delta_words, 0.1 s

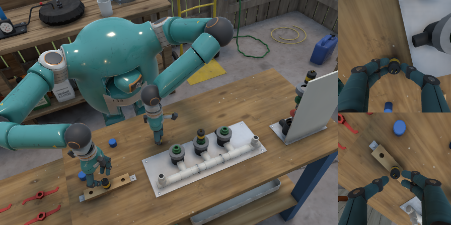R -303 790 443, 0 100 0, 29 0 96, 26, tips 0 -21 144, 12 23 145, -12 22 146. L -115 830 633, -1 100 1, 3 1 -100, 23, tips 0 21 145, 12 -19 146, -12 -20 147. Base. Camera 1725, -6 73 68, 100 9 0

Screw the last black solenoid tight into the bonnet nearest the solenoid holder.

R down 17 close 4t500497501i500501501m500502501 L right 0 close 8t500496500i500505500m500505500 B500500500
